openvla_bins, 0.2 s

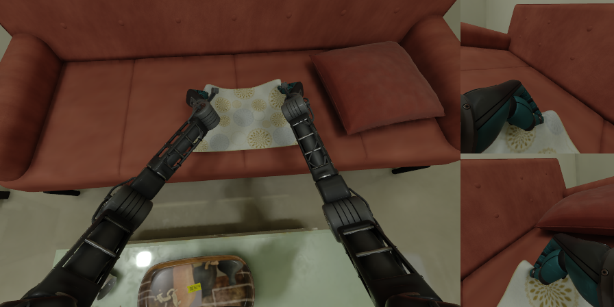R 217 -277 806, -42 -36 83, 85 -49 22, 0, tips 18 41 124, 16 54 124, 6 46 62, -11 43 56. L -108 -252 802, 32 -41 85, 91 37 -17, 0, tips 17 -43 123, 17 -53 124, 7 -45 63, -10 -44 56. Base. Camera 1165, 0 -36 -93

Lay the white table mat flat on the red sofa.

128 123 151 128 128 128 0 128 128 128 128 128 128 128 128 128 128 128 128 126 122 151 128 128 128 0 128 128 128 128 128 128 128 128 128 128 128 128 128 128 128
